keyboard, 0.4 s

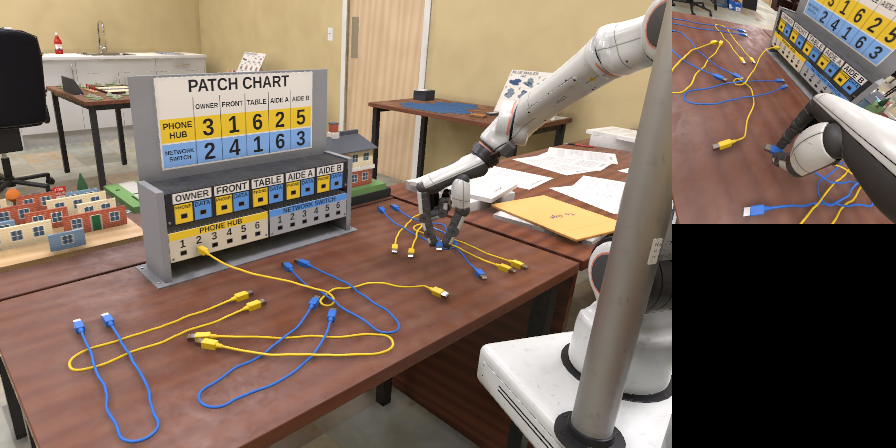R 234 427 1050, -4 98 -20, -96 2 26, 1, tips 22 48 177, 23 77 178, 9 64 88, -15 61 79, -31 60 72. Base. Camera 508, 1 36 93, 100 -2 0

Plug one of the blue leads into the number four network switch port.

> a28 r14 w9 e21 x1 thumb 2 11 -6 index 3 -11 -7
